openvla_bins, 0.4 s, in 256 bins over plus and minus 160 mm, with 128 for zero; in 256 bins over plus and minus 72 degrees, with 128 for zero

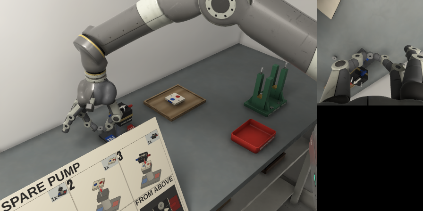R -183 63 1091, -3 81 59, -99 -10 8, 16, tips 0 -21 176, 30 101 173, 0 19 178, -30 101 173. Base. Camera 803, 3 -82 -57

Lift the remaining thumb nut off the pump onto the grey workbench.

101 170 165 127 152 146 3 128 128 128 128 128 128 128 128 128 128 128 128 128 128 128
